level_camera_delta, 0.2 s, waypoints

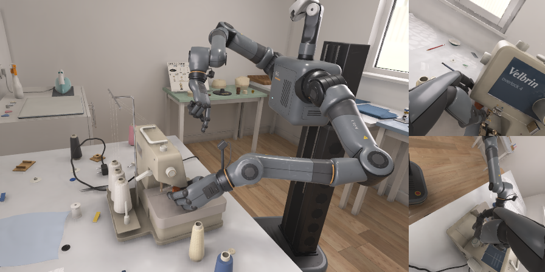R -25 312 910, -42 91 6, 53 30 -80, 0, tips 35 77 95, 30 110 121, 6 40 65, -13 38 60. L -51 449 646, -65 51 57, 56 -19 81, 18, tips 17 -23 123, 26 -70 125, 6 -44 75, -13 -40 67. Base. Camera 1312, 2 38 92, 100 -6 0

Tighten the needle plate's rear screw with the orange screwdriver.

R500500500t500500500i500499500m500500500r500500500 L497501499501514501500t500500500i500500500m500500500r500500499 B500500500
